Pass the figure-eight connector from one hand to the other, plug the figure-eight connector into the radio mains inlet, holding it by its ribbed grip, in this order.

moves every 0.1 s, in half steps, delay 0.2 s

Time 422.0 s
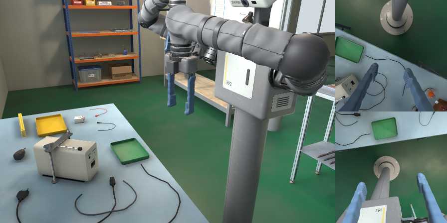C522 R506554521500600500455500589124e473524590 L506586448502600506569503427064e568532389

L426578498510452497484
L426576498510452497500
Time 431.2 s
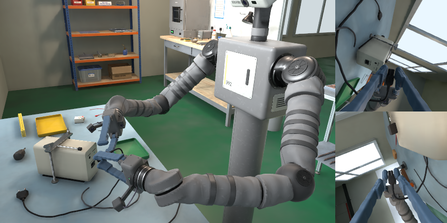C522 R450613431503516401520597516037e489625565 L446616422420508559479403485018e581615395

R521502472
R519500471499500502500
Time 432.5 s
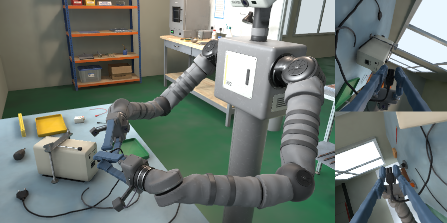C522 R454614424503515401519597516033e490626560 L446616422420508559479403485018e581615395

hold
hold
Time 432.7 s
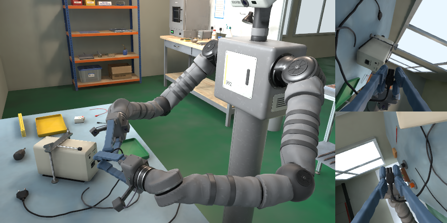C522 R454614424503516401519597516018e490626560 L446616422420508559479403485018e581615395

L500500500500500500522
hold
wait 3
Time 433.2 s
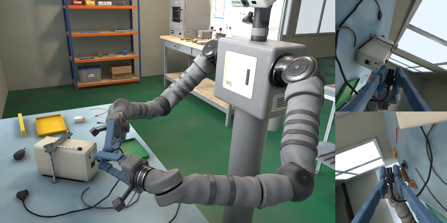C522 R454614424503515401519597516018e490626560 L446616422420508559479403485020e581615395

hold
L512500491
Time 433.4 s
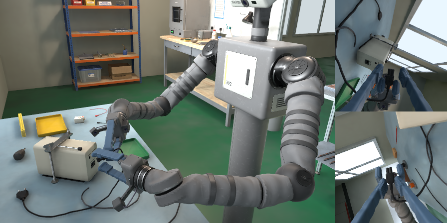C522 R454614424503515401519597516018e490626560 L446616422420508559479403485041e581615395

L532496478
R501504504508502503500 L556494459
R498514510521506508500 L576490445
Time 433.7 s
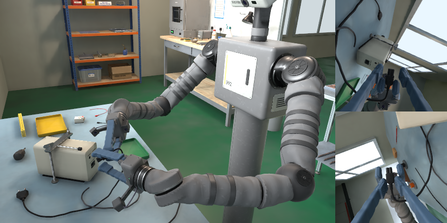C522 R454614424503515401519597516018e490626560 L447616422420508559479403485041e582615395

R496522516534510512500e470472517 L585486435
R495528519541514515500 L587484436500500500500
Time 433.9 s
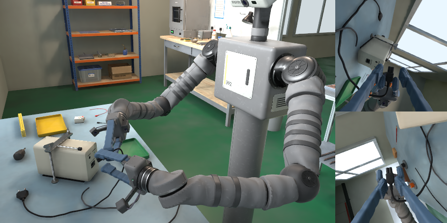C522 R454614424503516401519597516018e490626560 L450615419420508559479403485041e585615394

R494532521545516517500 L581482440
R494532523547516517500 L575484447
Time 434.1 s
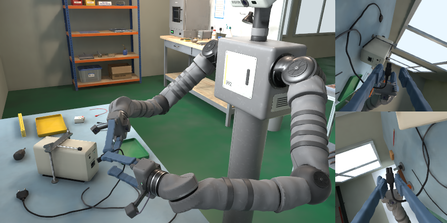C522 R454616425500524403516596523018e488624562 L457614414419508559479403485041e591614391

R492532523547516517500 L564484453
R494530523546516515500 L556484459
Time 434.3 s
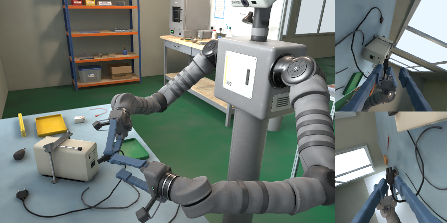C522 R454618427495535406513593534018e485621563 L464613409419508558479403485041e598612389

R494530523546516515500 L541490470
R493530525546516515500 L524494481
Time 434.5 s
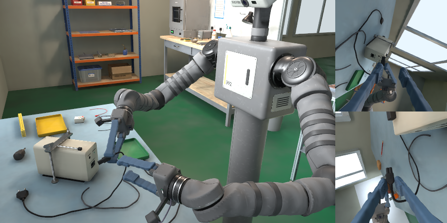C522 R454621429489546412510589545018e482617563 L469612405419508558479403485041e603611387

R494530523547516517500e459424472 L511498493
R496530524547516517500e457410467
